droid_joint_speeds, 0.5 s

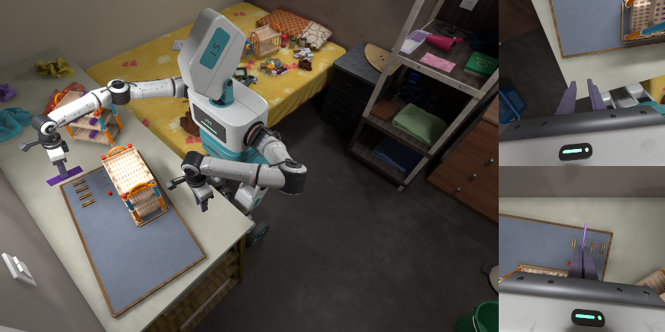R joints 104 23 -102 34 -81 85 19, 686 -314 223, 21 -2 -98, -14 -99 -1, 2. L joints 137 49 -117 115 -60 88 49, 380 220 262, 0 0 -100, -15 -99 0, 27. Torso joints 348. Base. Camera 650 701 1218, -44 -41 -80, -70 71 3

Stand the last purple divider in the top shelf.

[0.37, 0.19, -0.02, 0.82, 0.12, 0.24, 0.63, 1.00, 0.00, 0.00, 0.00, 0.00, 0.00, 0.00, 0.00, 0.79, -0.001, 0.000, 0.000, 0.000]
